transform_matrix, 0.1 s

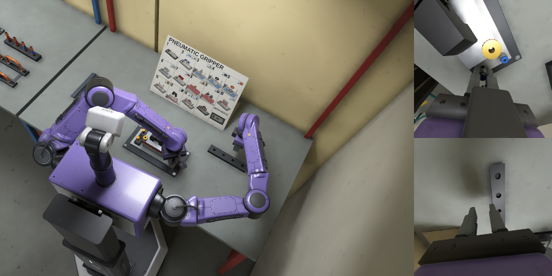R 522 -359 83, 0 0 -100, -100 6 0, 30. L 331 -124 64, 0 0 -100, 64 -77 0, 17. Base. Camera -275 -341 1547, 46 8 -88, 40 -91 13
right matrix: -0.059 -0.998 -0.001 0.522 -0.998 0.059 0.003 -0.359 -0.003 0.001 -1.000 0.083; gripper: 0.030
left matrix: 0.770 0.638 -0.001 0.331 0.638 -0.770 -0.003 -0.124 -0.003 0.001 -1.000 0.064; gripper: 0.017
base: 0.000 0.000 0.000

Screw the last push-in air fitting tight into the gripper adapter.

right matrix: -0.059 -0.998 -0.001 0.521 -0.998 0.059 0.002 -0.359 -0.002 0.001 -1.000 0.083
left matrix: 0.767 0.642 0.004 0.331 0.642 -0.767 -0.001 -0.123 0.003 0.003 -1.000 0.058; gripper: 0.000
